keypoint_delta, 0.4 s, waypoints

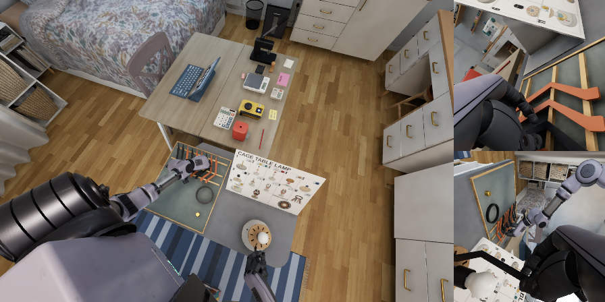R 122 712 -113, 39 51 77, -89 -1 46, 0, tips 15 41 124, 21 55 125, 5 55 125, -12 43 56, -28 40 50. L -127 978 313, 6 96 26, -96 12 -24, 5, tips 15 -32 125, 22 -61 126, 5 -43 74, -11 -40 66, -27 -37 60. Base. Head 44 67. Camera 1008, 0 92 39, 100 0 0

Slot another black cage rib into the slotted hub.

R507511510504498500496498504t505526488i499485493m500488493r500499500l500499501 L500505502505499501495501499t500492500i499508500m500500500r500500500l500500500 B500500500
